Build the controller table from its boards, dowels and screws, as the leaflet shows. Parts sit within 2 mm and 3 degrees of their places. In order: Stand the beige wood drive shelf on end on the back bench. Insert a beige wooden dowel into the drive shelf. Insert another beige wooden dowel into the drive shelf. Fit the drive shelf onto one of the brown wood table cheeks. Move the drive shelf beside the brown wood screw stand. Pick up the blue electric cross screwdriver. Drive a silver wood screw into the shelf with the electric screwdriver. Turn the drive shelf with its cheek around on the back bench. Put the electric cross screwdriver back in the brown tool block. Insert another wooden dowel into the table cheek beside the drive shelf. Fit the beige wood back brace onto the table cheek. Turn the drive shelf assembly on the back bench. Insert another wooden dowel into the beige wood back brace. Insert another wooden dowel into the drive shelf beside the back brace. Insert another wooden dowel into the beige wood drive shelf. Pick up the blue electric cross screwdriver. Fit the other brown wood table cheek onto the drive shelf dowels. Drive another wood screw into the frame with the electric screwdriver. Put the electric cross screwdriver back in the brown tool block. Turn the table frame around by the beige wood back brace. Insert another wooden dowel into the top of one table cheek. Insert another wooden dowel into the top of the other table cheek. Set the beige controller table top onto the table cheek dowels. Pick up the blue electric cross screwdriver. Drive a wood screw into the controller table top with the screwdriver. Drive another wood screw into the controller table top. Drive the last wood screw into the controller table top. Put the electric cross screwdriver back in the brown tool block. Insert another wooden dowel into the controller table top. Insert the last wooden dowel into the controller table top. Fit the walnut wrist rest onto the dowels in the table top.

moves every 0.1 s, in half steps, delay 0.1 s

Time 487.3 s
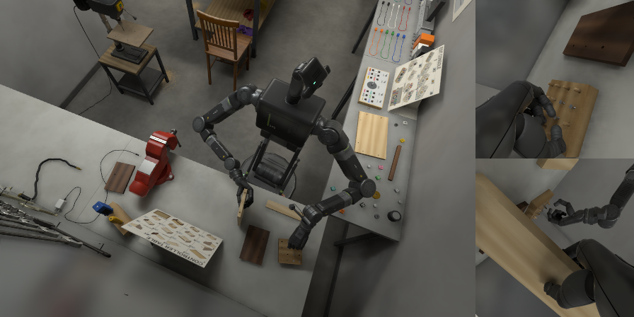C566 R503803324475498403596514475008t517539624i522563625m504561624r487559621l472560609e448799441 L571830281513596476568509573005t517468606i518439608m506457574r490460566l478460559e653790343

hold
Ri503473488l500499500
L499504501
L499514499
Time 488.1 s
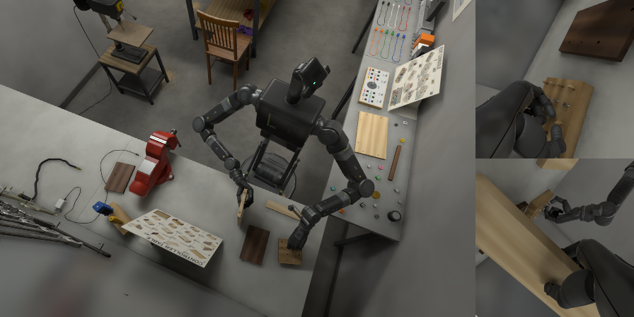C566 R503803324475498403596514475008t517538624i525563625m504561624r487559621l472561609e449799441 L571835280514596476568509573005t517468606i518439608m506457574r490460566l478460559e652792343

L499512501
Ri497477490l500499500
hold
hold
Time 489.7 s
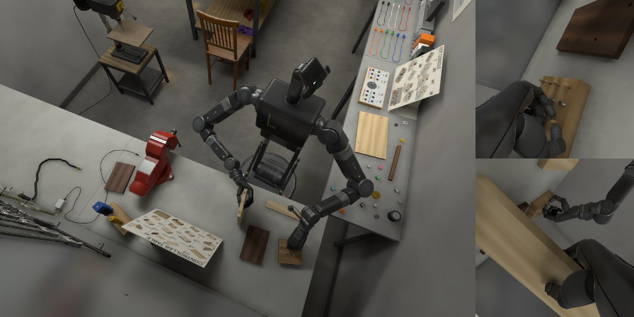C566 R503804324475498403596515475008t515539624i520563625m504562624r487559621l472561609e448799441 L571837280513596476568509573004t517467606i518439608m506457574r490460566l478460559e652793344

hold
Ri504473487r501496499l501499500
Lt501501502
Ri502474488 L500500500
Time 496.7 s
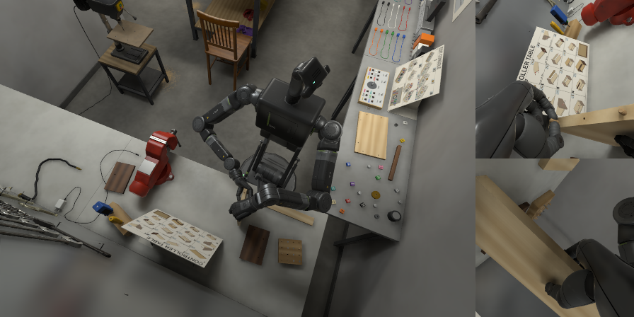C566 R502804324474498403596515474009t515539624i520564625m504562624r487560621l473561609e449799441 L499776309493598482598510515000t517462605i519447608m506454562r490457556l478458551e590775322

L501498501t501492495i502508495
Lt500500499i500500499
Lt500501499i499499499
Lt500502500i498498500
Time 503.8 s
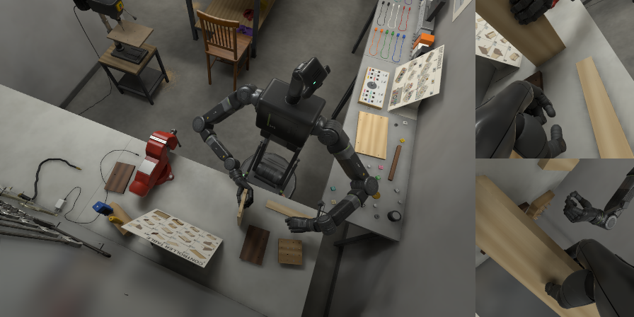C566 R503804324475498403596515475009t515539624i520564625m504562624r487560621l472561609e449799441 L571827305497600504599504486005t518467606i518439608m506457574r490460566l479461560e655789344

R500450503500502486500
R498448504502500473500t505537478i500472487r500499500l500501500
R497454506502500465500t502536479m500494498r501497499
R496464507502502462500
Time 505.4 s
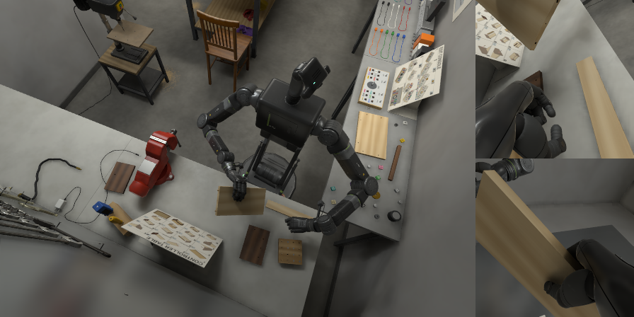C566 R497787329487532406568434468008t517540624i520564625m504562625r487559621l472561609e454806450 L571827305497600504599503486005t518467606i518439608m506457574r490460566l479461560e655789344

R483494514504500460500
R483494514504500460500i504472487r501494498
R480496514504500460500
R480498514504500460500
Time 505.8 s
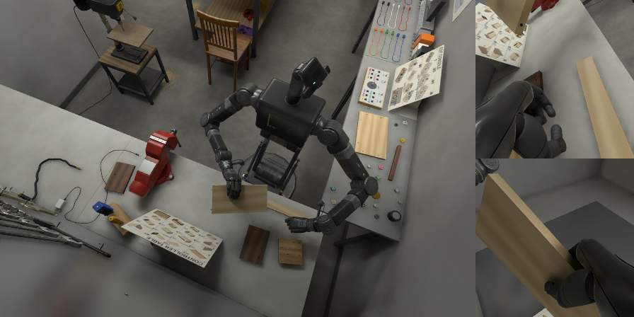C566 R494786331498537407546418466008t517540624i516564624m503562624r488558620l473560609e458810454 L571827305497600504599503486005t518467606i518439608m506457574r490460566l479461560e655789344

R481498515504500460500t501537478i502473488l500501500
R483498514504500460500
R483498514505500459500
R480498514505498459500i501475489l500499500
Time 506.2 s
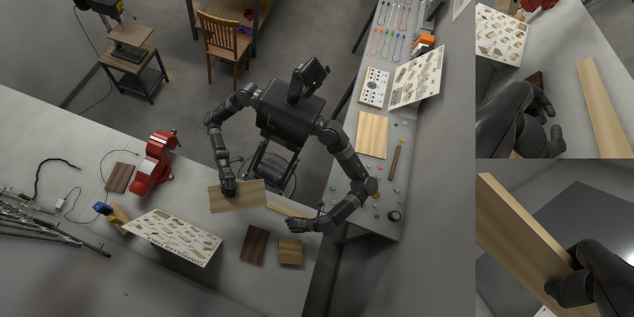C566 R490786334509539409522410463008t516539624i519563624m504562624r488559621l473561609e462813458 L571827305497600504599503486005t518467606i518439608m506457574r490460566l479461560e655789344

R481500515504498460500
R481502515504500460500i503474488r500493497
R483500514504500460500i504473488l500501500
R483500514505500459500
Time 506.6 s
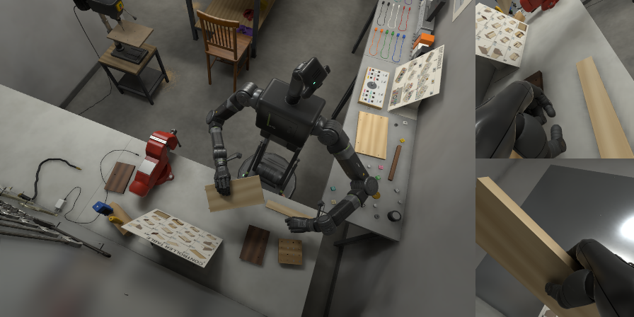C566 R487787337521539410495409460008t515539624i515563624m503562624r488558621l473560609e465816462 L571827305497600504599503486005t518467606i518439608m506457574r490460566l479461560e655789344

R483502514505498459500i502475489
R481502512504498460500t503540477i498480491m500495498l500499500
R481502512505500462500i500479490r501491496
R483502514507500461500i503476489
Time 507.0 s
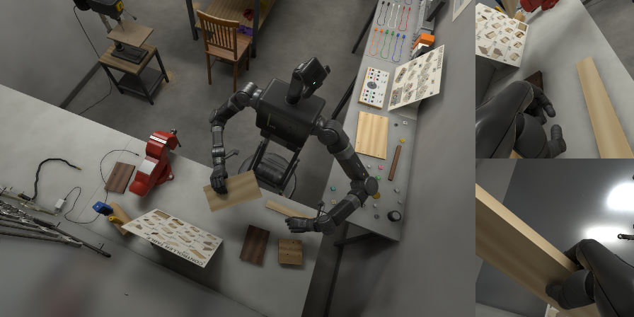C566 R484787339533534412470415456009t513538624i517561624m503561624r487560621l473561609e469818465 L571826305497600504599503486005t518467606i518439608m506457574r490460566l479461560e655789344

R483502514505500459500t505540477i499479490r501492497
R483502514505500459500
R484504512507498461500i502477489l500501500
R484502512505498462500
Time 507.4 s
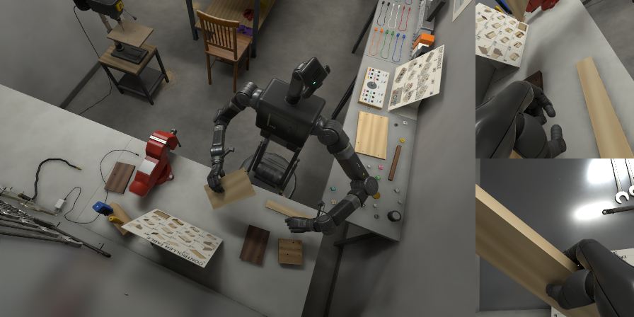C566 R480788342542528413447430452009t513538624i519562624m503562624r487560621l473560609e475821467 L571826305497600504599503486005t518467606i518439608m506457574r490460566l479461560e655789344

R481504512505498459500
R483504514505500459500t506540477i501478490l500499500
R484504512507500461500
R484504512505498462500i498481492r502492496
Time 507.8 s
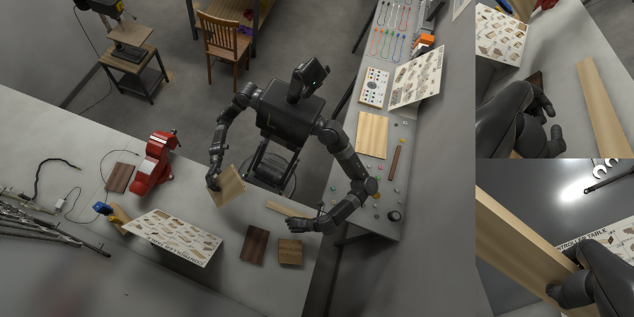C566 R477789344550518415430450449009t513538624i523561624m503562624r487560621l473561609e480823468 L571826305497600504599503486005t518467606i518439608m506457574r490460566l479461560e655789344

R484502512505498462500t507542477i492489496m500496499
R484504512507500461500
R486504511505500465500t508541477i495483493r501492497
R487502510504498472500t507537478i497475489m501494497l499500500
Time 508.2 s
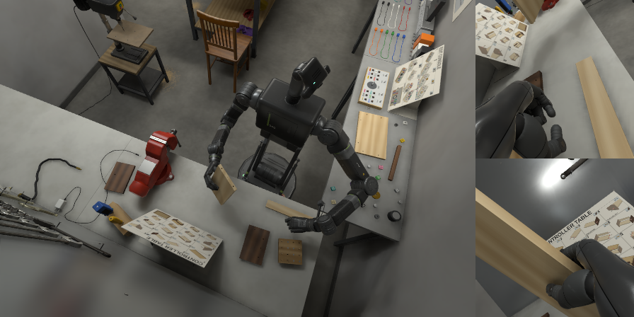C566 R474790346554508416420474446009t513540624i523565625m503563625r488561620l473561609e487826468 L571826305497600504599503486005t518467606i518439608m506457574r490460566l479461560e655789344

R493500507503498483500t506535479i498472488m501493497r500494497l500501500
hold
Rt506537478i493478491
Rt507542476i490489496m501495498r501492497l500496499
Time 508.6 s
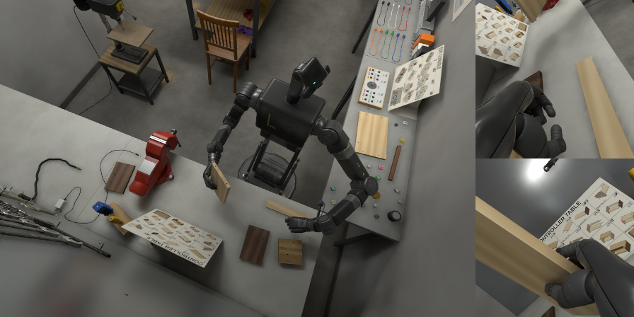C566 R473790348555502417418486445009t514537624i531559623m503562624r487562620l473562609e489826468 L571826305497600504599503486005t518467606i518439608m506457574r490460566l479461560e655789344

Rt509542476i492488495
Ri495481492r501493497
Rt507537479i496474489m500493498r501494498l500501500
R497498500
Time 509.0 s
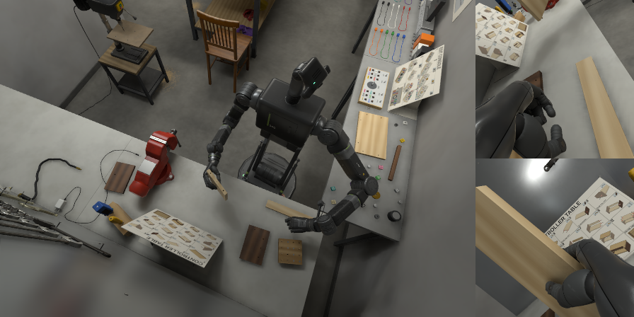C566 R473790347555502417418486445009t515541623i523567625m504563625r487560619l473559608e489826468 L571826305497600504599503486005t518467606i518439608m506457574r490460566l479461560e655789344

Rt506535479i501471487
Rt505536479i505468486m501491497l500499500
hold
hold
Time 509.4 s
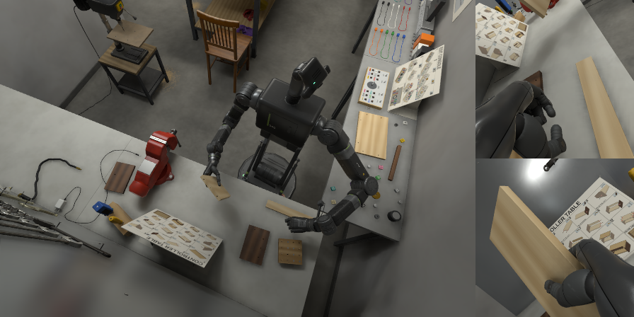C566 R473790347555503417418486445008t518542623i517566625m503562625r488557618l473560608e489826468 L571826305497600504599503486005t518467606i518439608m506457574r490460566l479461560e655789344

Rt502537478i500470487
B504499497
B514496489
Ri498472488m501492497 B529492479
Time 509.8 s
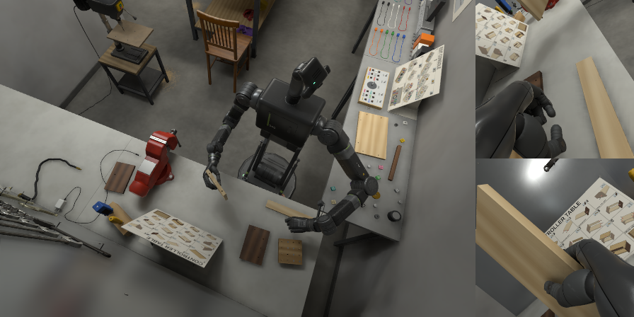C566 R473790347555502416418486445008t517540624i522565625m503562625r488559619l473559608e489826468 L571826305497600504599504485005t518467606i518439608m506457574r490460566l479461560e655789343

R487504493 B541488470
B549485464
Ri497474489l500499500 B552484461
B548486464
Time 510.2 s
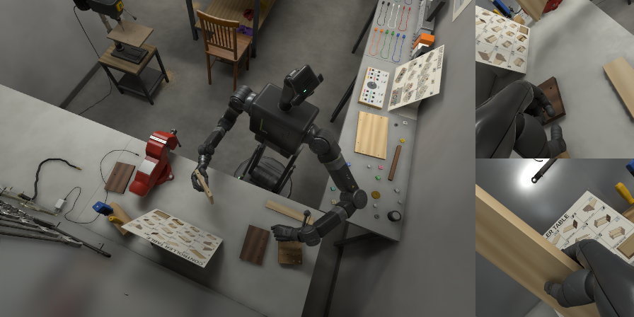C566 R453790343548503412413486452008t517540624i523564625m504562625r488560620l473559608e479826462 L548827293497600504597504477005t518467606i518439608m506457574r490460566l479461560e634789324

B539489470
Ri504470486 B527492480
B512496491
hold
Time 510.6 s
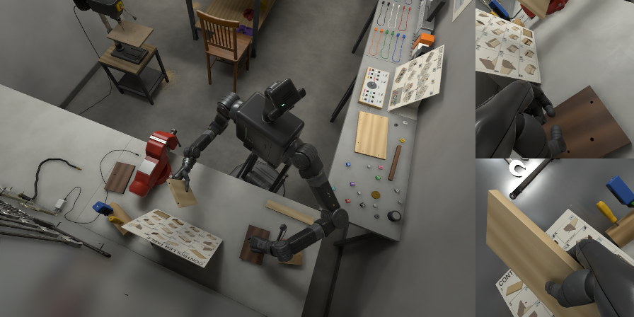C566 R431791341540503408409486460008t516540624i516565625m503562625r488557619l473558608e470826458 L521827282498600504595503469005t518467606i518439608m506457574r490460566l479461560e612788306

Ri501471487r500497499
hold
hold
Rt503538478i500472488m500491496
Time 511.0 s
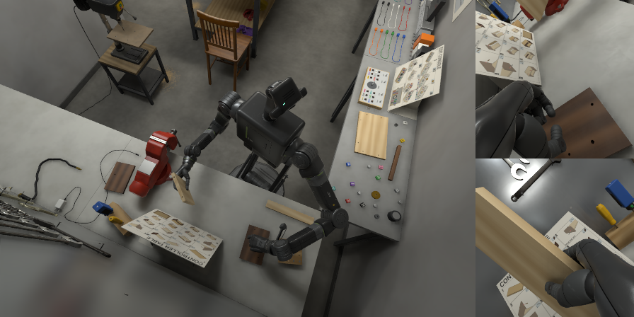C566 R433790343539502408409485461008t516540624i520564625m504562626r488559620l473558608e469826458 L522826283498600504595504468005t518467606i518439608m506457574r490460566l479461560e611789306

hold
hold
hold
hold
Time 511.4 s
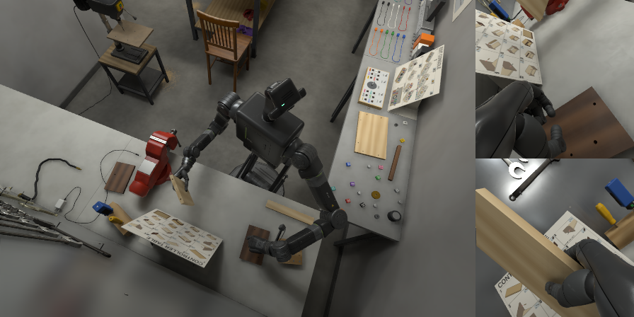C566 R431791342539502408409486461008t515540624i519565625m503562625r488559620l473558608e469826458 L521827282498600504595503468005t518467606i518439608m506457574r490460566l479461560e611789306

L499498501
L497498500
hold
hold
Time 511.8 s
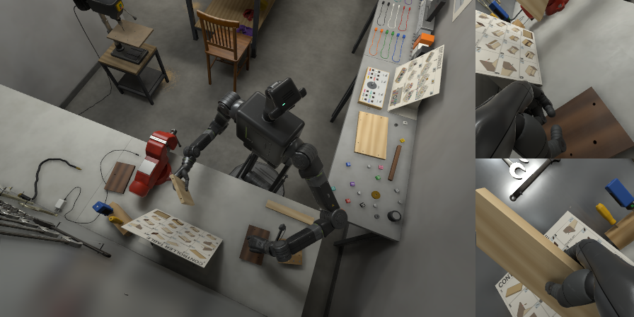C566 R432790342539502408409486461008t515540624i519565625m503562625r488559620l473558608e469826458 L521826282498600504595503468005t518467606i518439608m506457574r490460566l479461560e610789306

hold
Lt500501502i500497502m500500501
Lt500513512i498482508m500498509r500501505l500500501
R499498501 Lt499539515i498459508m498473534r498491529l500500515
Lt498558503i502443499m497435538r495457547l497480540
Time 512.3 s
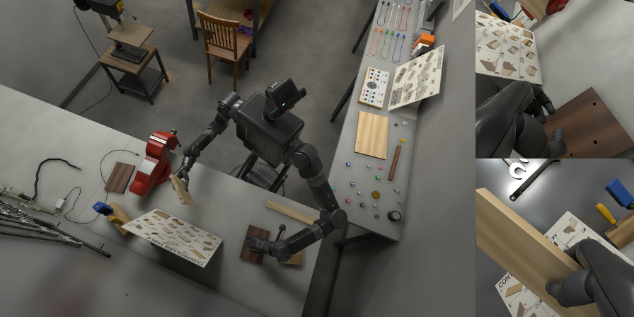C566 R432790342539502408409486461008t515540624i519565625m503562625r488559620l473558608e469826458 L521826282498600504595503468019t518475615i517426614m506456581r490461570l479461561e610789306

Lt497552489i505458493m499421520r494420534l492438538
Lt496531485i505474490m500445500r497427510l490418506
Lt499512490m501475494r503458493l493439483
Lm500490496r503483492l499476484
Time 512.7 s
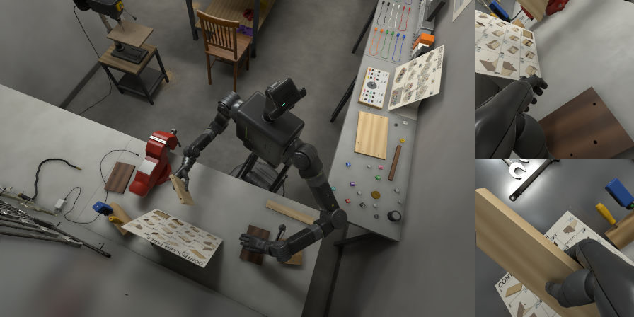C566 R432790342539502408409486461008t515540624i519565625m503562625r488559620l473558608e469826458 L521826282498600504595503468096t514533610i521373609m504376611r485382612l470390597e610789306

Lt501501498m500495497r502490494l501494494
L499506501t501496504i500505504m500505504r500502503l502500501
L499524501m500506505r500504504
L499538501t500496504i500505504r500505504l501502503
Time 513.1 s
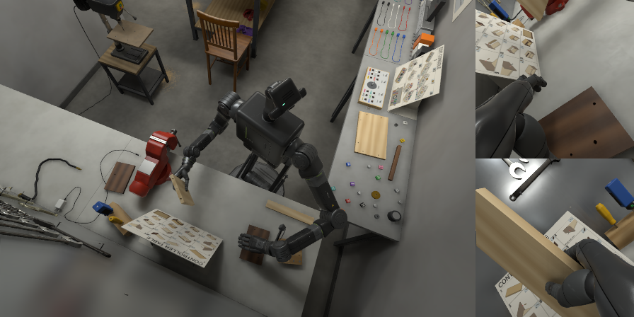C566 R432790342539502408409486461008t515540624i519565625m503562625r488559620l473558608e469826458 L521828282498600504595503468096t515534609i521373609m504373612r487374608l470378587e610789306

L500546500t500496503i500504503m500503502r500502502l501503503
L500544500i500499499m500501500
L501538501t500498501i500501500m500502501
L500528503t500501500i500501501m500500501
